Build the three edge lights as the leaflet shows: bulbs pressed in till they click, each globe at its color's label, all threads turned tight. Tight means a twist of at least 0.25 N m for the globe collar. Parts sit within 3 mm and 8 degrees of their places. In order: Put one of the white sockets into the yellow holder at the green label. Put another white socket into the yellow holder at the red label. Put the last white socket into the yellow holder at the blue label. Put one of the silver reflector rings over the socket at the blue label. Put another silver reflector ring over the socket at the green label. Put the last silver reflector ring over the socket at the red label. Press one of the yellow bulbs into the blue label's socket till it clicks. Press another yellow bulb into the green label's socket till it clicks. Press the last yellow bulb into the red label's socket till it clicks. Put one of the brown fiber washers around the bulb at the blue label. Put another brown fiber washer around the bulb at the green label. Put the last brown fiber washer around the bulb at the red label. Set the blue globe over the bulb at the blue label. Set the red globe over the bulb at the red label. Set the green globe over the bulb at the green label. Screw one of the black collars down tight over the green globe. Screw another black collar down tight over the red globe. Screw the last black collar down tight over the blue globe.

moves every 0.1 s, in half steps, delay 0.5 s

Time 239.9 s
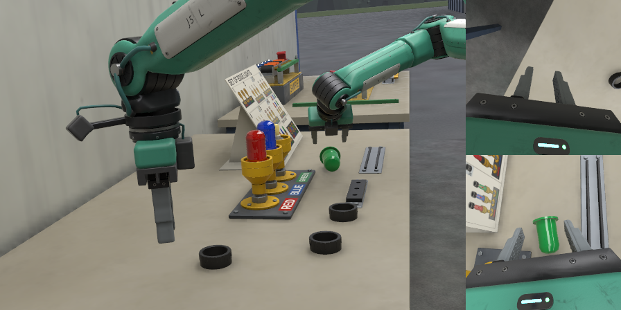C513 R559583649506571570600500491068e636520650 L471563432500600500492500600034e540473378

R504534493
R504546493
R503548497
R503550500
R501544499
R501532499
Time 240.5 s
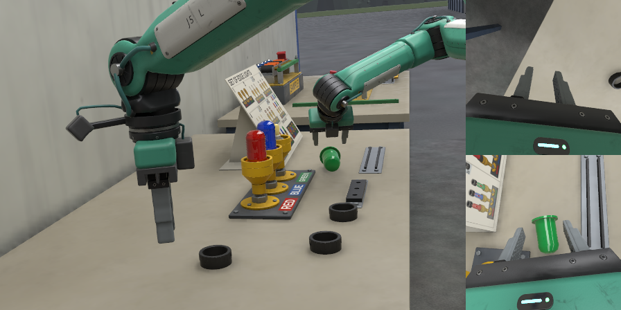C513 R559586649506571570600500492065e636521650 L471563432500600500492500600034e540473378

R501522499
hold
R501502499
hold
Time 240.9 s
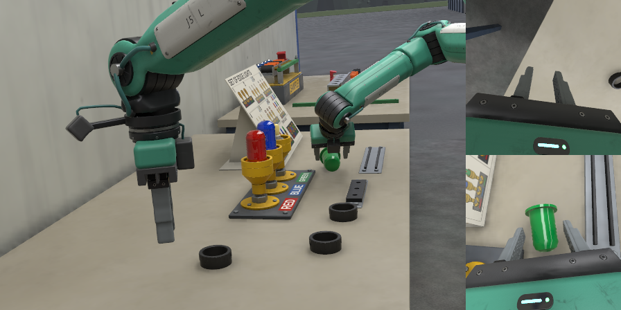C513 R559596649506571570600500492065e634524650 L471563432500600500492500600034e540473378

hold
R501498499500500500477
hold
hold
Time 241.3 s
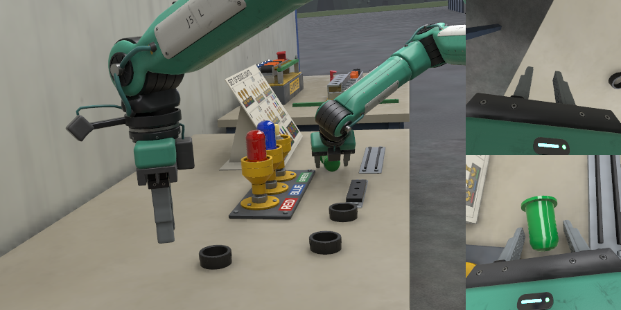C513 R559600649506571570600500492065e632525650 L471563432500600500492500600034e540473378

hold
R503494500
R503474500501500501497
R501450499499500501500
R500436497487500501500
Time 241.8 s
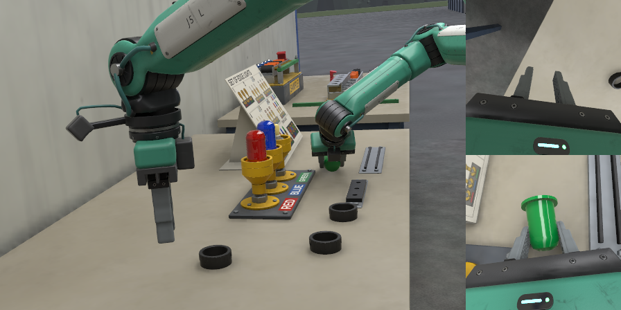C513 R559600648506571570600500492044e632525650 L471563432500600500492500600034e540473378

R500432494476500501500e532474502 Le494502505
R499436493469500502500e535474503
R499438490463500502500
R499442490462500503500
R496440490460500504500
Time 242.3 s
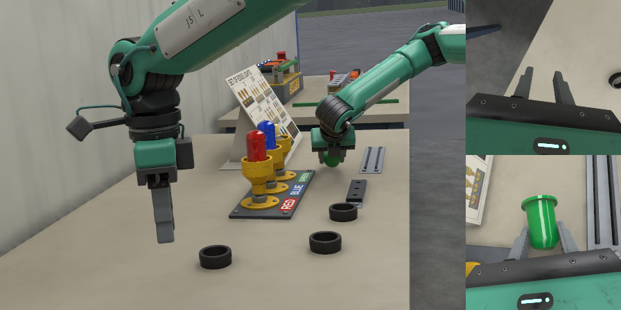C513 R559596649505571570600500492044e634524650 L471563432500600500492500600034e540473378

R495440489460500504500
R493440487460500502500
R491440487460500502500
R486440485462500503500
